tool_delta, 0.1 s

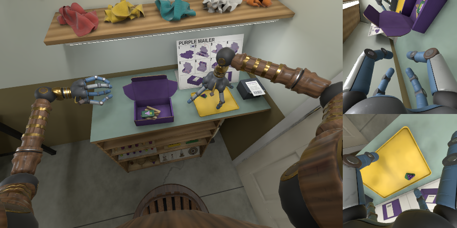R 238 714 588, -1 100 4, -39 -4 92, 147, tips 0 -86 179, 146 0 158, 0 81 179, -144 0 159. L -361 655 586, 86 32 41, 24 46 -85, 58, tips 0 39 179, 39 0 179, 0 -38 179, -39 0 179. Base. Head -7 57. Camera 1643, 0 84 54, 100 0 0

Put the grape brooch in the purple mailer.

R500502501500500501483t500507500i500500500m500488500r498500499 L500500500500500500501t500500500i500500500m500500500r500500500 B500500500
